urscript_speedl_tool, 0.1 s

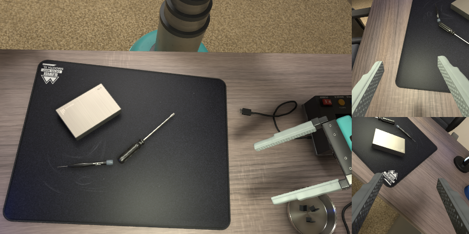R -247 459 443, 30 51 -81, -77 -37 -52, 80. L 227 451 97, -77 61 -21, -17 12 98, 80. Camera 632, 14 92 37, 99 -16 0

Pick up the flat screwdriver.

speedl(in_tool([-0.069, -0.034, 0.047, 0.00, 0.00, 0.00]), a=5) # right
rq_move(0) # right
speedl(in_tool([-0.070, 0.010, 0.054, 0.00, 0.00, 0.00]), a=5) # left
rq_move(0) # left
